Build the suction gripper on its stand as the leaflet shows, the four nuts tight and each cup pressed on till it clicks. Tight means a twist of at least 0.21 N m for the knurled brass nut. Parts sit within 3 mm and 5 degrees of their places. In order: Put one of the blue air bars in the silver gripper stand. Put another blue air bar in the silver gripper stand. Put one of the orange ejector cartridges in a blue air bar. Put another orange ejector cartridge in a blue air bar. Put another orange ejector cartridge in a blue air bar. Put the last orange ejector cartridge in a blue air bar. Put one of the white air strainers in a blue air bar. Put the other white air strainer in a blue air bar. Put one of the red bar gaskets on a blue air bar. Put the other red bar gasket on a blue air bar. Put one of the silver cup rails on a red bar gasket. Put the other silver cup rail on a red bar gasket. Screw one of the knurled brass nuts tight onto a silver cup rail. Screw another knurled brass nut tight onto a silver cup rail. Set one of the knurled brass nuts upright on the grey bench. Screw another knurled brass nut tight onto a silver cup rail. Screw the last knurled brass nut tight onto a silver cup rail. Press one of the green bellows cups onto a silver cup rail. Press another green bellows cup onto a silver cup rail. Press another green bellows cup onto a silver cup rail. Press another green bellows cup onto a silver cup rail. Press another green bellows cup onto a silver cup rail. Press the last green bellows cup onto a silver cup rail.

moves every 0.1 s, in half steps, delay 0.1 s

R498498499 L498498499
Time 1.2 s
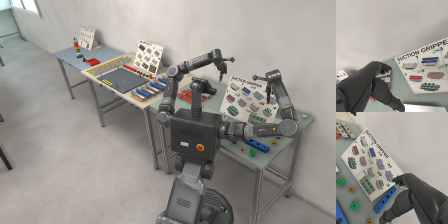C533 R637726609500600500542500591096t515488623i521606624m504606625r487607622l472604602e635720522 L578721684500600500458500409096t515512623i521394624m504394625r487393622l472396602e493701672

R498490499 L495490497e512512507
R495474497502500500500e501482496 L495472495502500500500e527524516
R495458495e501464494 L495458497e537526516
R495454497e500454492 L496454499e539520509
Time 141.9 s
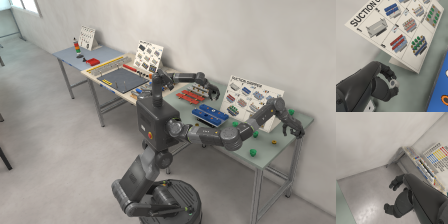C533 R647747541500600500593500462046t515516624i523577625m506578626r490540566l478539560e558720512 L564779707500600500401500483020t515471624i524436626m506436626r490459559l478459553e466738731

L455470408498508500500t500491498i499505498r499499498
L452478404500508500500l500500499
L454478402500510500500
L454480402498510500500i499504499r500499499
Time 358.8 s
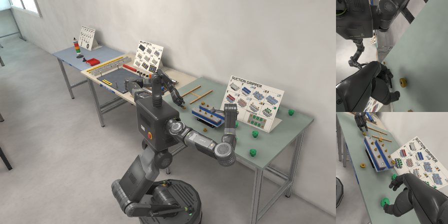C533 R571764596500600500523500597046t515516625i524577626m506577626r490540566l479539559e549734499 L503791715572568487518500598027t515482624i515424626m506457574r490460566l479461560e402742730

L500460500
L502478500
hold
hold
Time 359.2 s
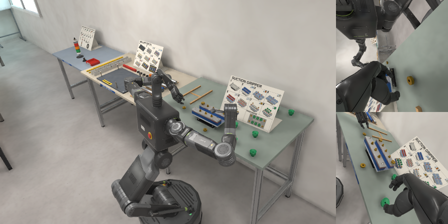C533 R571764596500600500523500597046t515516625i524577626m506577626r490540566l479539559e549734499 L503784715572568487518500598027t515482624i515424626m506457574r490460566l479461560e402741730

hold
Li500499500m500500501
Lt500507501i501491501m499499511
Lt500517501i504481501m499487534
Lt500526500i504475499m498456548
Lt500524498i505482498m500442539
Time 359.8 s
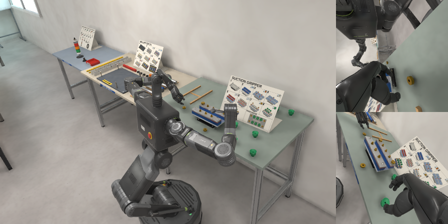C533 R571764596500600500523500597046t515516625i524577626m506577626r490540566l479539559e549734499 L503784715572568487518500598038t515489625i516415627m505456587r490460566l479461560e402741730

Li505488497m501455517
Lm502474502
Lm501489499
Li501499500
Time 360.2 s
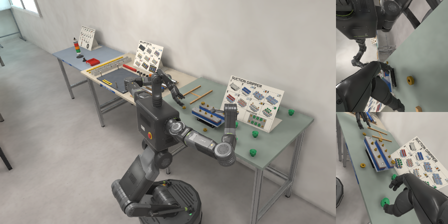C533 R571764596500600500523500597046t515516625i524577626m506577626r490540566l479539559e549734499 L503784715572568487518500598096t515512623i523395624m506400626r490460566l479461560e402741730

hold
hold
L502482481500498502500t500490501i500510501m500506500
L504466456501498504500t500484501i500514501m500511500
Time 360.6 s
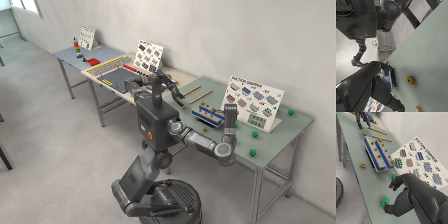C533 R571764596500600500523500597046t515516625i524577626m506577626r490540566l479539559e549734499 L503784715572568487518500598096t515512623i523394624m506394625r490460566l479461560e402741730

L508468420503494512500t500484501i500513500m500512500
L511480390503490520500t500487500i500511500m500512500
L514488371503488528500t500487500i500512500m500512500e540496519
L515492367502486533500t500493500i500513500m500512500e570488526
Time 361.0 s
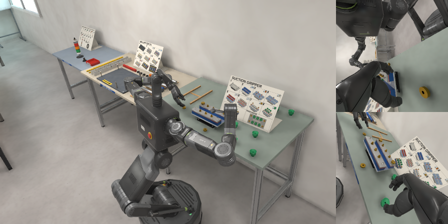C533 R571764596500600500523500597046t515516625i524577626m506577626r490540566l479539559e549734499 L504779700567574491513499599072t515495624i523410625m506406625r490460566l479461560e403740730

L519494364502484534500t500494500i500505500m500512500
L523494365501482537500t500496500i500504500m500505500
L539494371499482537500m500505500e667464520
L557494375497482540500t500499500m500501500e694450501
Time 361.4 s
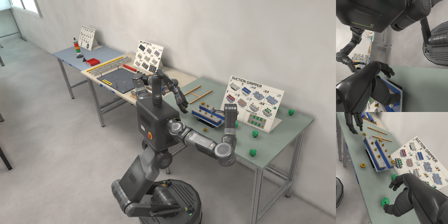C533 R571764596500600500523500597046t515516625i524577626m506577626r490540566l479539559e549734499 L508779673547588499503499600051t515486624i523420625m506420625r490460566l479461560e422737736

L579496391497480538500t500495500i500504500m500504500r500500498l500500499e696452476
L595498399495482538500t500499500i500501500m500501500r499500500l500499500e690464453
L602502412494482534500t500494500i500503500m500503500r500500499l500500499e666480438
L600514421495484532500t500501500i500499500m500499500r500500501l500500501e644496431
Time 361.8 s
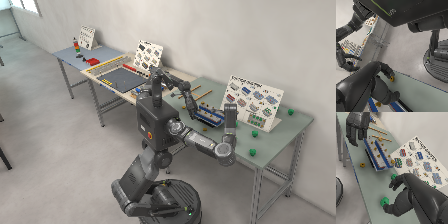C533 R571764596500600500523500597046t515516625i524577626m506577626r490540566l479539559e549734499 L522779650521598503490499600044t515482624i523424625m506423625r490460565l479461559e462728732

L578534440495488524500e605514440
L552554461494490518500t500503500e570530457
L525556484496492509500
L508548498497496505500
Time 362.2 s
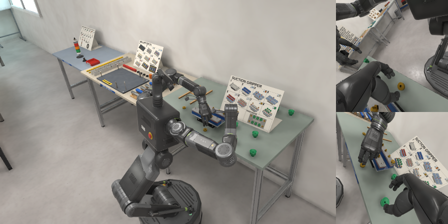C533 R572764596500600500523500597046t515516625i524577626m506577626r490540566l479539559e549734499 L538785636502600501481499598045t515483624i523423625m506422625r490460566l479461560e486729720

L500526502
L498510500
hold
L498500500
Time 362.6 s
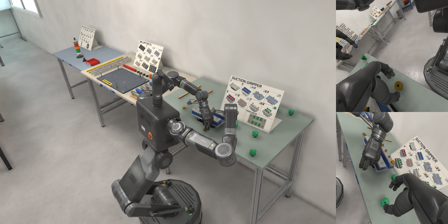C533 R571764596500600500523500597046t515516625i524577626m506577626r490540566l479539559e549734499 L539792636500600500480500598046t515484624i523423625m506422625r490460566l478461560e487734719

hold
L499498502
hold
hold
L496496501
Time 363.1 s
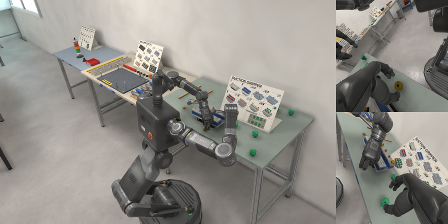C533 R571764596500600500523500597046t515516625i524577626m506577626r490540566l479539559e549734499 L539792636500600500480500598046t515484624i523423625m506422625r490460566l478461560e487734719

hold
L497498503
L497498503
hold
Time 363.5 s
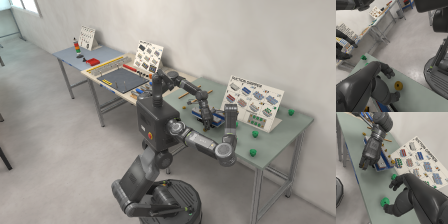C533 R571764596500600500523500597046t515516625i524577626m506577626r490540566l479539559e549734499 L539792636500600500480500598046t515484624i523423625m506422625r490460566l478461560e487734719

hold
L495502503t500495500i500505500m500505500
L491506504
L493514504t500495500i500505500m500505500
L495518503t500496500i500505500m500505500
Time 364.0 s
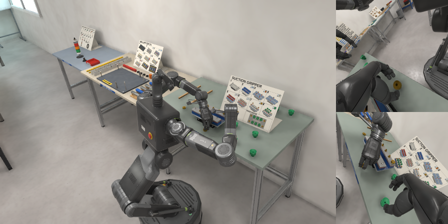C533 R571764596500600500523500597046t515516625i524577626m506577626r490540566l479539559e549734499 L538793636500600500480500598038t515480624i523427625m506427625r490460566l478461560e486734720

L496520501t500496500i500505500m500505500
L498520500t500496500i500505500m500505500
L498516500t500496500i500505500m500505500
L498508500t500496500i500505500m500505500
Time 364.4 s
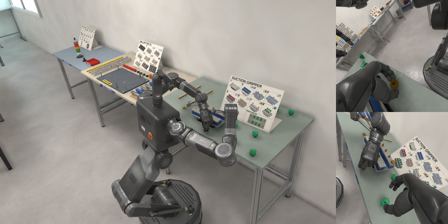C533 R571764596500600500523500597046t515516625i524577626m506577626r490540566l479539559e549734499 L538798637500600500480500598028t515476624i523433625m506432625r490460566l478461560e487737720

Lt500496500i500505500m500505500
Lt500495500i500505500m500503500
Lt500498499i500501499m500501499
Lt500494498i500502499m500503498r500500499l500500499
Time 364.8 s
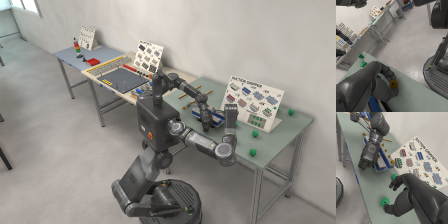C533 R571764596500600500523500597046t515516625i524577626m506577626r490540566l479539559e549734499 L538798637500600500480500598022t515473625i524437626m506435626r490460566l478461560e487738720

Lt501489497i499504498m500505497r500500497l501500497
hold
L498494500m500505499r500500497
L498472500t500491498r500500497l501500497e498478500
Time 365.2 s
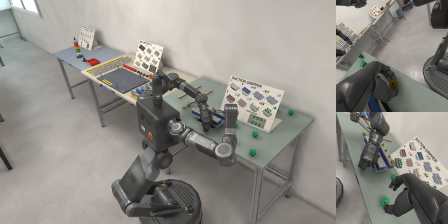C533 R571764596500600500523500597046t515516625i524577626m506577626r490540566l479539559e549734499 L538799637500600500480500598021t515472624i523437625m506436625r490460563l479461557e487738720

L498444500
L502418501502498500500m500505498r500500497
L509406502500494500500r500500497l500500498
L524404505500490500500e500452492
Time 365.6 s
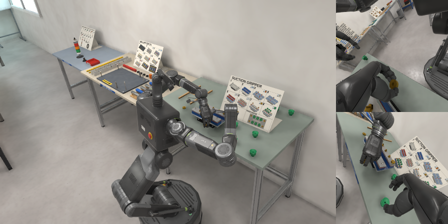C533 R571764596500600500523500597046t515516625i524577626m506577626r490540566l479539559e549734499 L538786637500600500479500598021t515472624i523437625m506436625r490460560l479461555e486732720

L541410509500486500500e508454484
L562424512500486500500r500499498l500499498e519460475
L577440512500486500500
L582460515500488500500
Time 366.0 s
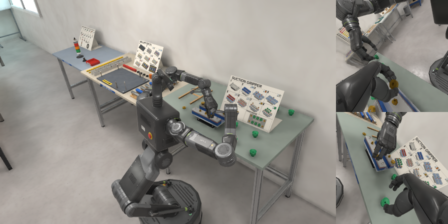C533 R571764596500600500523500597046t515516625i524577626m506577626r490540566l479539559e549734499 L549769639500600500470500595021t515472624i523437625m506436625r490460558l479460552e487723717

L576478515500490500500r499499499l500499499
L552506510
L526524504
L507528502501498498500r500498499l500499500
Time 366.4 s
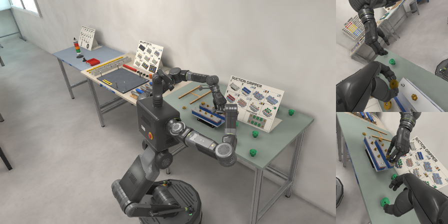C533 R572764596500600500523500597046t515516625i524577626m506577626r490540566l479539559e549734499 L563767641499600500464500593021t515472624i523437625m506436625r490459557l478459551e494723710

L499516502
L496508501
L496506501e500500500
Le501496498
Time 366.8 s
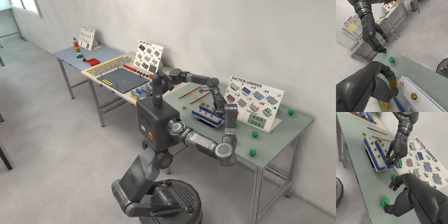C533 R571764596500600500523500597046t515516625i524577626m506577626r490540566l479539559e549734499 L563771641500600501464500593021t515472624i523437625m506436625r490457556l478458551e495725710

L498500500
hold
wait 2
L494498499
L491498498499500496500
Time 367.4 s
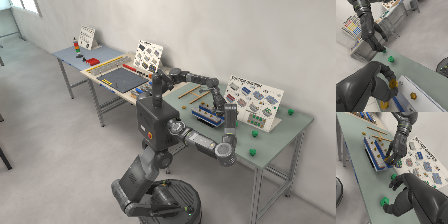C533 R571764596500600500523500597046t515516625i524577626m506577626r490540566l479539559e549734499 L563772641500600501464499593021t515472624i523437625m506436625r490457556l478458551e495725710

L487498497
L485498495499500496500
L486500495
L488500495
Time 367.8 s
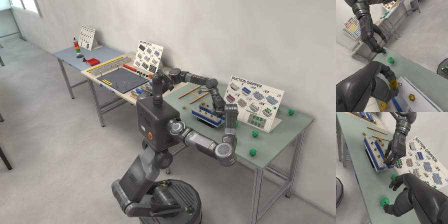C533 R571764596500600500523500597046t515516625i524577626m506577626r490540566l479539559e549734499 L562772640502600500464501593021t515472624i523437625m506436625r490457556l478458551e494725712

L491500496
hold
L494500501
L496502501
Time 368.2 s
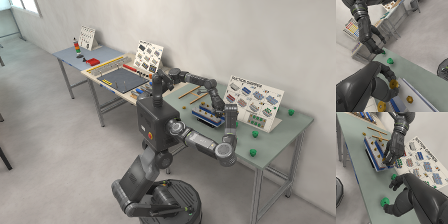C533 R571764596500600500523500597046t515516625i524577626m506577626r490540566l479539559e549734499 L560772639502600500464501593021t515472624i523437625m506436625r490457556l478458551e493725712

L496502501
L498504500
L498506500
L498508500
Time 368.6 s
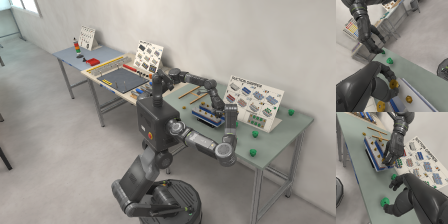C533 R571764596500600500523500597046t515516625i524577626m506577626r490540566l479539559e549734499 L560773639502600500464501593021t515472624i523437625m506436625r490457556l478458551e493725712

L496508501
L496510501
L496510501
hold
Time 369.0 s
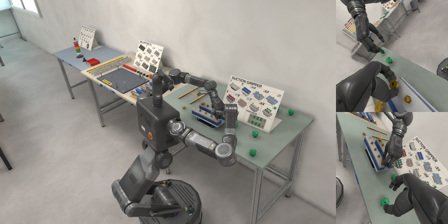C533 R571764596500600500523500597046t515516625i524577626m506577626r490540566l479539559e549734499 L560776639502600500464501593021t515472624i523437625m506436625r490457556l478458551e493727712

hold
L498498500
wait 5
L504498499500500502500t500495499i500502500m500503499
L511496495499500504500t500499500i500501500m500501500
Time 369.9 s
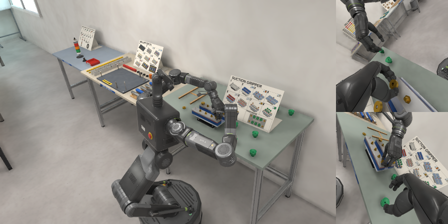C533 R571764596500600500523500597046t515516625i524577626m506577626r490540566l479539559e549734499 L560776639502600500464501593021t515472624i523437625m506436625r490457556l478458551e493727712

L519498485499500504500t500501500i500499500m500499500
L525498476t499500499i500498499m500497500
L522498470t498498499i500496500m500496500
L513498470t499494499i500496500m500496500
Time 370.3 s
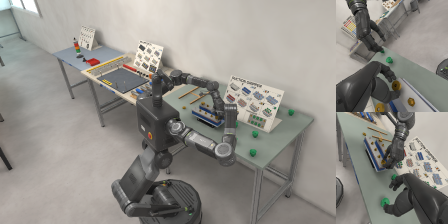C533 R571764596500600500523500597046t515516625i524577626m506577626r490540566l479539559e549734499 L563776637499600500463500593031t516482625i523437625m506435625r490457556l478458551e497727709

L503498470t501494499i500492501m500493500r500500503l501502502
L495498470t504492499r500501504l500501503
L483498473t507491499r500502507l501502506
L475498479t511489500i500498500
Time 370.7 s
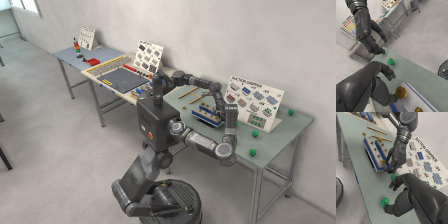C533 R572764596500600500523500597046t515516625i524577626m506577626r490540566l479539559e549734499 L566776633500600500464500593043t507486624i524429625m506429625r490458558l478460553e500727705

L470498493t513492500r500500503l500500503
L467496502t518493501r500500502l500500502
L467496510t521497501r500500502l500500502e485492516
L471498517t521506502e483490516
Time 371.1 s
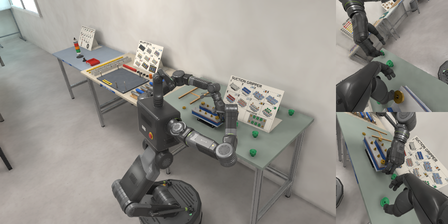C533 R572765596500600500523500597046t515516625i524577626m506577626r490540566l479539559e549734499 L563776631500600500465500594027t504469621i524427625m506427625r490459563l478460557e499727707

L486500528t512511502e487494513
L502500526500498500500t502510502r500501501e494502508
L512500518t493505501e502506500
L516498508t490502501
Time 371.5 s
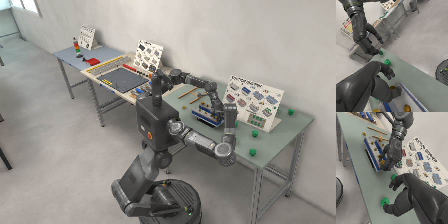C533 R571764596500600500523500597046t515516625i524577626m506577626r490540566l479539559e549734499 L560776635500600500464500593035t526477624i524427625m506427625r490459565l478460559e496726710

L518498500t491501500
L521498495t490498500
L520498487t489494499
L516498480t488489499
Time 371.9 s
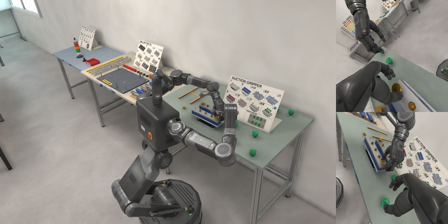C533 R571764596500600500523500597046t515516625i524577626m506577626r490540566l479539559e549734499 L563776636499600500463499593046t522488625i524427625m506427625r490460566l478460559e497727708

L506498474t491484498
L495498472t497483498
L484496475t503485499
L476496485t507489499
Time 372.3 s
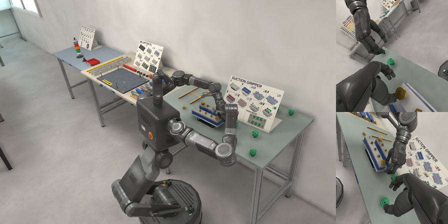C533 R572765596500600500523500597046t515516625i524577626m506577626r490540566l479539559e549734499 L566777632500600500463500593039t505481623i524427625m506427625r490460566l478460559e500727705

L473496498t509494500
L473498508t509500501
L477500516t509505502
L483500523t507510503
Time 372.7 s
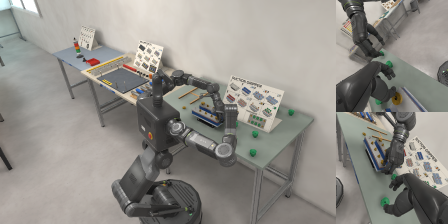C533 R571764596500600500523500597046t515516625i524577626m506577626r490540566l479539559e549734499 L562776630500600500464500593024t511466622i524427625m506427625r490460566l478460559e498726707

L492500527t505513503
L500500527t501517503
L511500522t497519503e500498500
L518502516t492518502
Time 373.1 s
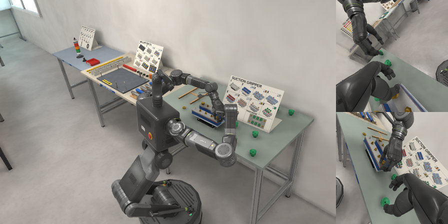C533 R571764596500600500523500597046t515516625i524577626m506577626r490540566l479539559e549734499 L560776634500600500464500593027t524469623i524427625m506427625r490460566l478460559e496727710

L521500509t491514501
L519498502t490506500
L514498497t490500499
L505498495t493496499
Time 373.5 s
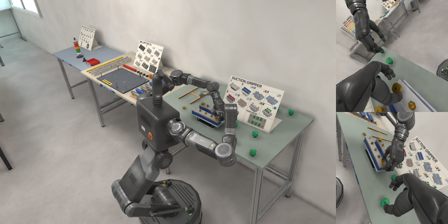C533 R571764596500600500523500597046t515516625i524577626m506577626r490540566l479539559e549734499 L563777636500600500463500593047t518489625i524427625m506427625r490460566l478460559e497727708

Lt495494499
L498496499t498492500
Lt500490500
Lt503490500
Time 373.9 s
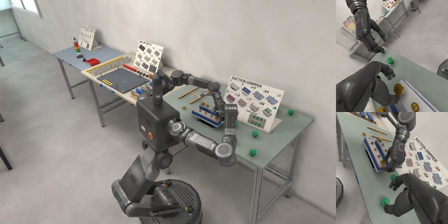C533 R571764596500600500523500597046t515516625i524577626m506577626r490540566l479539559e549734499 L565777636500600500463500593045t510488624i524427625m506427625r490460566l478460559e498727708

L497498497t504491500
L500498490t505491500
L502498481t506490499
L498498474t507489499
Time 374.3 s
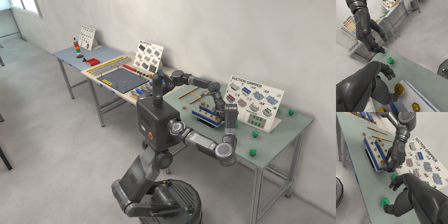C533 R572764596500600500523500597046t515516625i524577626m506577626r490540566l479539559e549734499 L565777635500600500463500593042t509484624i524427625m506427625r490460566l478460559e498727707

L491500471t509488499
L482498476t511490499
L474498486t513494500
L474500502t510501501
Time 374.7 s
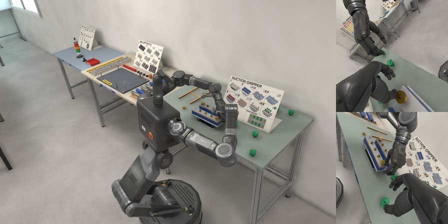C533 R572764596500600500523500597046t515516625i524577626m506577626r490540566l479539559e549734499 L565777630500600500464500593029t511472623i524427625m506427625r490460566l478460559e500727705

L477500514t500505501
L482500519t496508501
L487500522t494510501e487494513
L495500524t493512501
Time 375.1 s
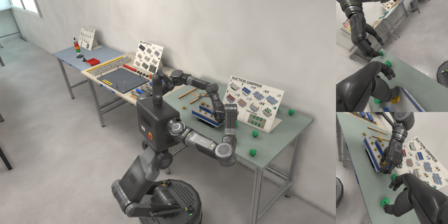C533 R571764596500600500523500597046t515516625i524577626m506577626r490540566l479539559e549734499 L560777631500600500464500593028t520470623i524427625m506427625r490460566l478460559e497727708

L504500526t492513501
L513500521t491513501
L522498515t489510501
L526498504t489504500
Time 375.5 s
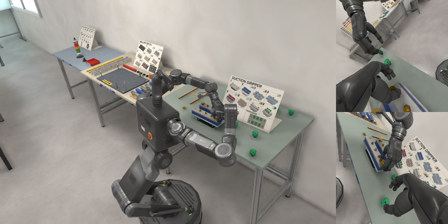C533 R571764596500600500523500597046t515516625i524577626m506577626r490540566l479539559e549734499 L560777635500600500463500593040t520482624i524427625m506427625r490460566l478460559e496727710

L521498495t492499500
L515498486t497495499
L507498480t500494500
L499498478t503492500
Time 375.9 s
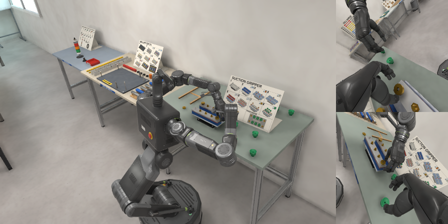C533 R572764596500600500523500597046t515516625i524577626m506577626r490540566l479539559e549734499 L565777635500600500463500593046t508488625i524427625m506427625r490460566l478460559e498728707

L492498477t506492500
L485498479t508490500
L475498483t512489500
L470498493t515489500
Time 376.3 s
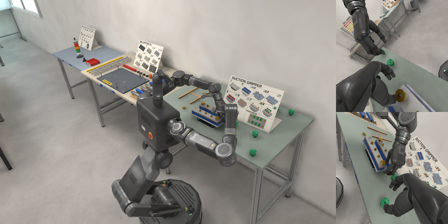C533 R572764596500600500523500597046t515516625i524577626m506577626r490540566l479539559e549734499 L565777631500600500464500593043t503485623i524427625m506427625r490460566l478460559e500727705

L468498504t518492501
L471500517t518501501
L482502527t512507502e484498518
L494502528t506509502e490496511
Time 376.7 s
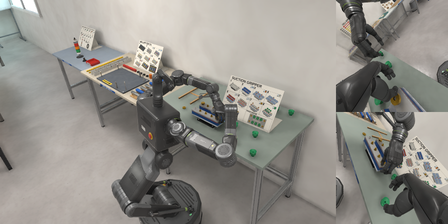C533 R571764596500600500523500597046t515516625i524577626m506577626r490540566l479539559e549734499 L561777631500600500464500593026t518468622i524427625m506427625r490460566l478460559e498727708

L503500522t501509502
L510500516t498508501
L515498511t496507501
L517498504t492504500
